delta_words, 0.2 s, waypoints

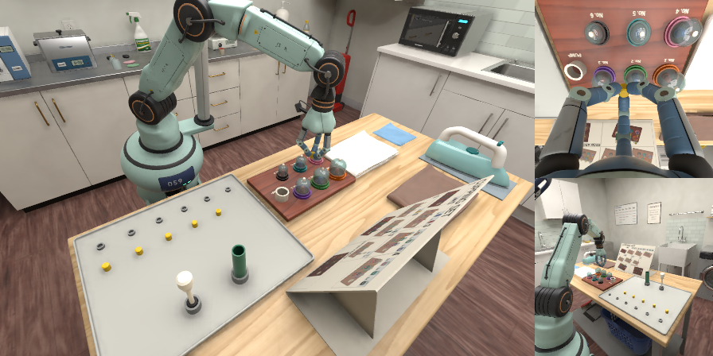R 158 445 649, -1 100 0, 99 1 11, 10, tips 0 -13 145, 11 6 144, -11 6 144. Base. Camera 588, 2 65 76, 100 -4 0

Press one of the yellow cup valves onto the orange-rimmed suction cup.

R right 85 down 7 away 36 ccw 1 close 10t500519489i477487484m523486482 B500500500
